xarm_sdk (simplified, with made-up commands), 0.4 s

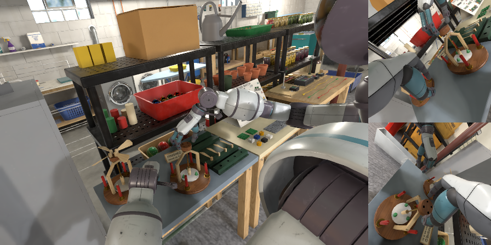R 742 63 1006, 29 -2 -96, 4 100 -1, 66, tips 21 14 153, 30 101 155, 6 101 155. L 662 291 928, 33 2 -94, -85 45 -28, 16, tips 21 -33 153, 23 -84 155, 9 -54 93. Base. Camera 1 453 1546, 79 -42 -46, -52 -85 -11
right.set_servo_cartesian([741.6, 63.0, 1005.9, -179.7, 16.6, 178.0])
right.set_gripper_position(472)
right.move_thumb(21.1, 14.5, 153.5)
right.move_index(30.0, 100.7, 154.6)
right.move_middle(6.0, 101.3, 154.8)
left.set_servo_cartesian([662.4, 291.3, 928.3, -163.3, 9.5, -115.1])
left.set_gripper_position(111)
left.move_thumb(21.5, -32.9, 153.0)
left.move_index(23.0, -83.6, 154.9)
left.move_middle(8.8, -54.0, 93.0)
base.move(0.0, 0.0, 0.0)

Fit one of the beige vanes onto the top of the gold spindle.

right.set_servo_cartesian([741.5, 63.1, 1026.1, -179.7, 16.6, 178.0])
right.set_gripper_position(476)
right.move_thumb(20.8, 14.0, 153.5)
right.move_index(29.9, 100.6, 154.6)
right.move_middle(6.1, 101.1, 154.8)
left.set_servo_cartesian([662.3, 291.3, 928.3, -163.3, 9.5, -115.1])
left.set_gripper_position(112)
left.move_thumb(21.7, -32.9, 153.0)
left.move_index(23.1, -84.0, 154.9)
left.move_middle(8.7, -53.9, 92.8)
base.move(-0.1, 0.0, 0.0)
